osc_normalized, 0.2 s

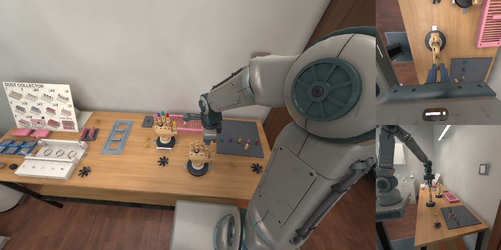R 395 114 242, 5 -3 -100, 100 6 5, 9. Base. Camera 1 158 784, 66 7 -75, 10 -99 0

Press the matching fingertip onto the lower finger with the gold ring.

[-0.001, -0.001, -0.055, 0.000, 0.000, 0.000, 0.99, 0.000, 0.000, 0.000]
